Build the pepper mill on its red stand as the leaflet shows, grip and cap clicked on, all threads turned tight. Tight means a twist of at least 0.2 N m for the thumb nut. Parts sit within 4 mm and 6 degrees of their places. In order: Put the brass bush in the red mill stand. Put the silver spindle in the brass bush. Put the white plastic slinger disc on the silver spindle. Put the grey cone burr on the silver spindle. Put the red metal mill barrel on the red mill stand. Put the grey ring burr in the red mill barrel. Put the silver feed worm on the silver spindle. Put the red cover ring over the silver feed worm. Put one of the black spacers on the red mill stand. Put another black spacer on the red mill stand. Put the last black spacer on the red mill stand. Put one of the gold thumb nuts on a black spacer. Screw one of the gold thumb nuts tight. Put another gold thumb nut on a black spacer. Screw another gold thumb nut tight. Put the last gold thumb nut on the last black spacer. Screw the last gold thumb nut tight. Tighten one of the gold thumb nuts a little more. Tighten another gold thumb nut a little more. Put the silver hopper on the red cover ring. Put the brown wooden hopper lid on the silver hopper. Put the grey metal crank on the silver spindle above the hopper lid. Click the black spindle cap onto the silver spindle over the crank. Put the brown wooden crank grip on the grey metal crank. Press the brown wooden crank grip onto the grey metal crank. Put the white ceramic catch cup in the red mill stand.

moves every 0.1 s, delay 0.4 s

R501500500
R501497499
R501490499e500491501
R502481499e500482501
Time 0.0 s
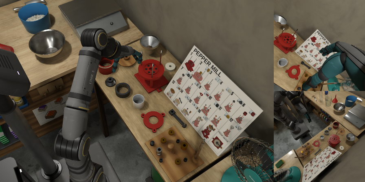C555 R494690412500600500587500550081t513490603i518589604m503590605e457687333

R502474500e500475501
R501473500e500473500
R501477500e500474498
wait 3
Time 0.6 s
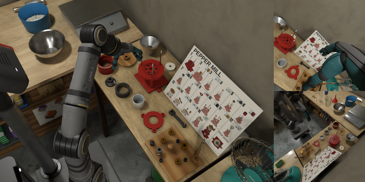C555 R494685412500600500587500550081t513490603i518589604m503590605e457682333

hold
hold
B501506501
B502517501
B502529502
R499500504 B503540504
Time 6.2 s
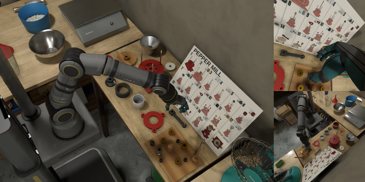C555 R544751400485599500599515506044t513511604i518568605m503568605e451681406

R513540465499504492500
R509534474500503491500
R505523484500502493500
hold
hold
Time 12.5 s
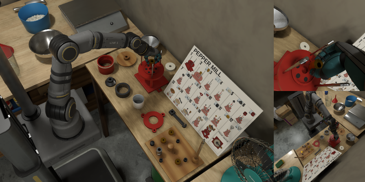C555 R522759477500600500594500534022t513521604i518555605m504556606e437683425

hold
hold
hold
R501499499
hold
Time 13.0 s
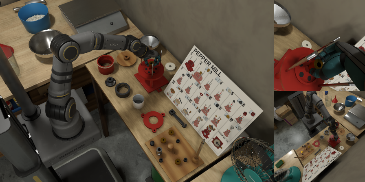C555 R521762477500600500594500534021t514521604i518555605m503556605e438683426

hold
R501500500501500500500
R500501500502500499500
R500505500
R500508500
R500510500t500515496
R501509500
R501510499
R501511499
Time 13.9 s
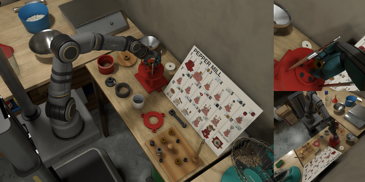C555 R521763477501600502594499534021t514521604i518555605m503556605e438683425

R500510499
hold
hold
hold
hold
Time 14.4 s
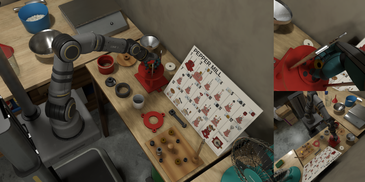C555 R521767477501600502594498534021t513521604i518555605m503555605e439684427

Rt500508498i500496499m500497499
Rt501500500i500499500m500499500
Rt500499500i500501500m500501500
Rt500498500i500501500m500502500
Rt500498500i500502500m500502500
Rt500498500i500503500m500503500
Rt500494500i500508500m500507500
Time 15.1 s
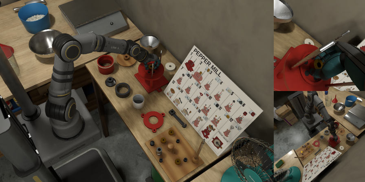C555 R521768477501600502594499534023t513520604i518555605m503556605e439684428

Rt499496500
hold
hold
hold
hold
R501496500
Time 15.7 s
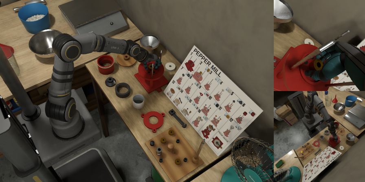C555 R521768477501600502594499534036t513515604i518563605m503563605e439684428

R501488500
R501477500
R500468499
R500458499
R501450499
R501446500
R501447499
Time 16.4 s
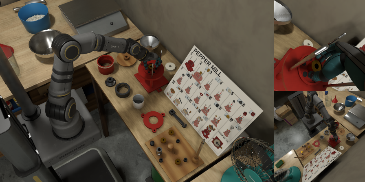C555 R522765477501600502594498534038t513514604i518565605m503565605e438684426

R501457499
R501473499
hold
hold
hold
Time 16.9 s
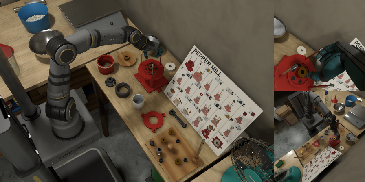C555 R521746477501600502594498534038t513514604i518565605m503565605e436680420

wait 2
Rt500497501i499504501m500497499
Rt500490501i498512501m501484490
R500500499t500482501i496519500m501477476
Rt500480499i496519498m502477465
Rt500485497i497512497m501488469
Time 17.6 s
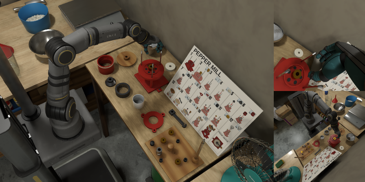C555 R522739477501600502594499534038t513514604i518565605m503565605e435680418

Rt500492498m500495482
Rm500499493
Rm500500497
hold
R502499498t500503501i499497500
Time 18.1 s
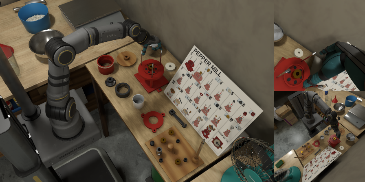C555 R521739477501600502594498534056t513493604i514587605m505537570e435680418

R508498489501502501500t500508501i499492500
R516497478501503502500t500511501i500490500
R524496463502504502500t500512500
R529496453502504502500t500512500i500492499
R532496444502505501500t500512500i500490500
R533496438502505501500t500513500i500488500
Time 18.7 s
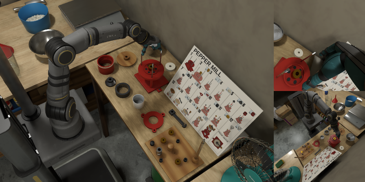C555 R522739476501600502594499534054t513492604i512581606m505537562e435680418

R533496435502504501500t500511500i500495500
R532496433503504501500t500503500i500495500
R531496433503504501500t500501500
R530496432503504501500t500499500i500498500
R528496432502504501500t501505499i501494499m500500499
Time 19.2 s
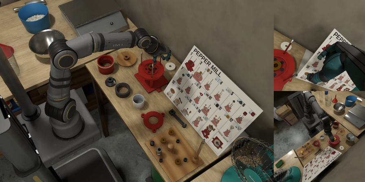C555 R532738460499600504596500529031t513509605i513567605m505537562e439679414

R527497431502504500500t500502500i500499500m500500501
R526497431502504500500t500504499i500496499m501500500
R525497430503504500500t500500501i500502500m500500501e527511493
R524497430503504500500i500502500
R523497430503504500500t500499500
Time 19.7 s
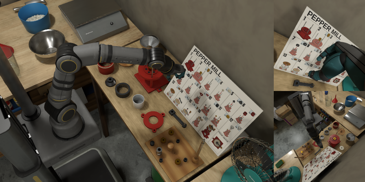C555 R546736431497600509597501523020t513516604i513560605m505537562e445680410

R522497430502503500500
R520497429503503500500
R519497429503504500500
R518497429503504500500
R516497431503504500500
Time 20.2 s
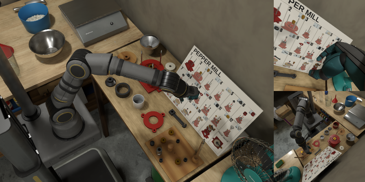C555 R556735402497599513598501517018t513518605i513560605m505537563e456684407

R514497435503503500500
R512498443503504499500
R509498453503503499500
R505499470
R502499484
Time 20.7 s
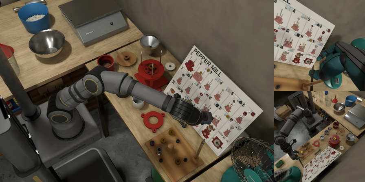C555 R564733374497599517599501512018t513518604i513561605m505537563e471694394

hold
hold
hold
hold
R501511504
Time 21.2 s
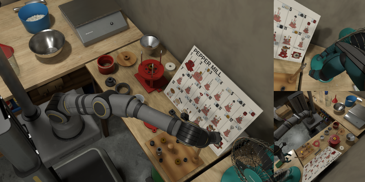C555 R568733356498598520600500509018t513518604i513561605m505537563e477707380

R500522508
R499532512
R499535514
R499533513
R499527510
R499516507
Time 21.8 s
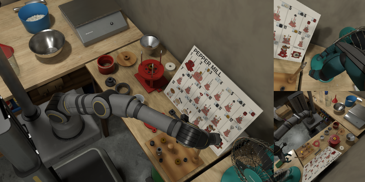C555 R568736357498598521600500509018t513518604i513561605m505537563e477706381

hold
hold
R500501501
hold
hold
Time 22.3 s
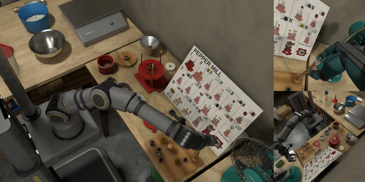C555 R568748361498598521600500509018t513518604i513561605m505537563e476701387

hold
hold
hold
R500500501
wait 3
Rt500504500i500496500
hold
Rt500504500
Rt500504500i500496500
Ri500496500
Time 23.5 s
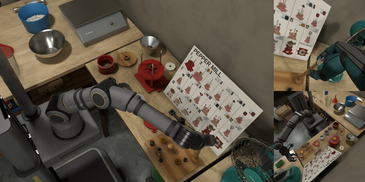C555 R568749362498598520600500509018t513518604i513561605m505537563e476701387

Rt500503500i500496500
Rt500503500i500496500
Rt500503500i500496500
Rt500503500i500495500
Rt500503500i500495500
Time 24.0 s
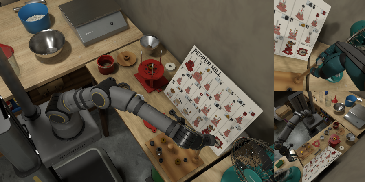C555 R568749362498598520600500509009t513524604i513555605m505537563e476701387

Rt499503500i500495500
Rt500501500i500498499
Rt500505499i501495498m500500499
Rt501509497i502491496m500500497
Rt501511496i502490496
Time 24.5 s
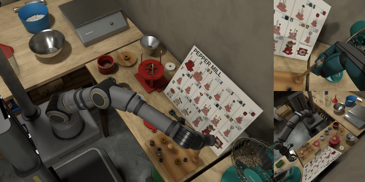C555 R568749362498598520600500509003t513527604i513549606m505537563e476701387

Rt501511497m500500497
R500494500i501490497m500500497
R500485500
R500472500m500500497
R500461501
R499458503500501500500
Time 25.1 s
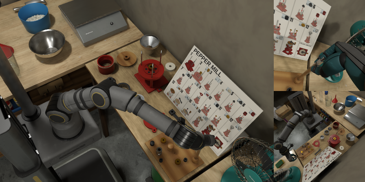C555 R568749362498598520600500509002t513528604i514548605m505537560e476701387

R498466507500501501500m500500498
R497477513
R496487519500501501500e495490516
R494493526m500500498
R491496536500501501500
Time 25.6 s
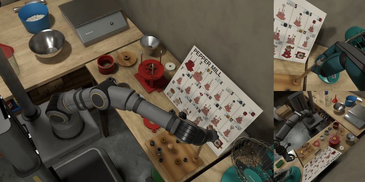C555 R568738362498598520600500509002t513528604i513548605m505537556e475701386

R488495544
R486494552500501500500
R484493557
R482492561
R480491564500501501500
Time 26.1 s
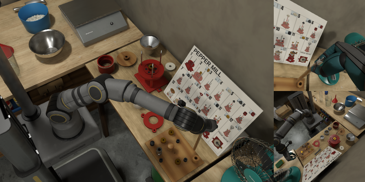C555 R566732370497598520600501507002t513528604i513548605m505537554e472696392

R478490566
R477488566
R476487567
R476485566
R475484565
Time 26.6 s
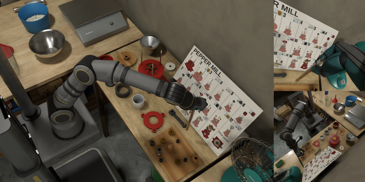C555 R559730393498598520600501506002t513528604i513548605m505537553e460686404

R474483564500501500500
R473482564
R473481564
R472480563
R472482562501501500500
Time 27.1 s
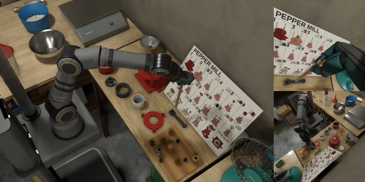C555 R550725417498598520600501505002t513528604i513548605m505537553e446680408

R471484560501501499500
R472488556
R474493551
R476496546
R479498541
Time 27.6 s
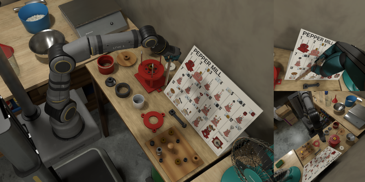C555 R538717446498598520600501504002t513528604i513548605m505537553e438678408

R482499534
R486500526
R490500519
R493499513e497501507
R495503508
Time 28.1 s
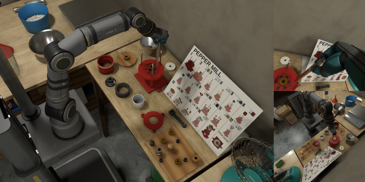C555 R528714465499598521600500503002t513528604i513548605m505537553e436678411

R497509505
R499512502
R500509501
hold
hold
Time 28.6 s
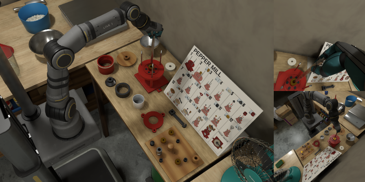C555 R522714475499598521600500503002t513528604i513548605m505537553e435678414

hold
hold
Rt502511496m500501499
hold
R501499498
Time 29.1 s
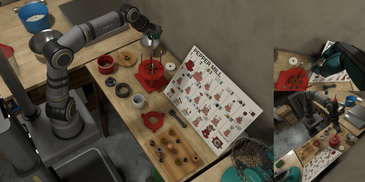C555 R522718476499598521600500503002t513528604i513548605m505537553e434678414

hold
hold
hold
hold
R501502499500500498500
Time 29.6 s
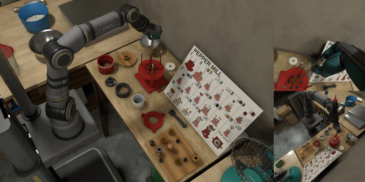C555 R522718476499598521600500503002t513528604i513548606m505538552e434678414

R500505499500500496500
R500505499500500496500
R500502500
hold
R501500500
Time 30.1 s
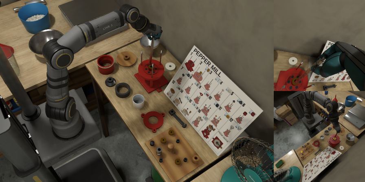C555 R522718476499598521600500503002t513528604i513548606m505538552e434678414

R500504500
R500507499
R500506499
hold
hold
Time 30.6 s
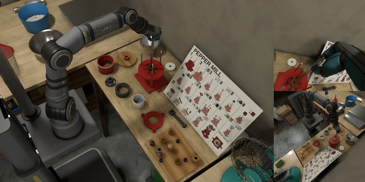C555 R522720476503598521600496503002t513528604i513548606m505538552e434678413

R501500500
hold
hold
hold
R502499500
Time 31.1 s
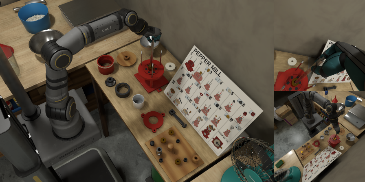C555 R522722476503598521600496503002t513528604i513548606m505538552e433678412

hold
hold
hold
hold
R501499500
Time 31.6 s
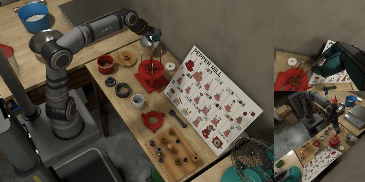C555 R522722476503598521600496503002t513528604i513548606m505538552e434678413

hold
hold
R501499499
hold
hold
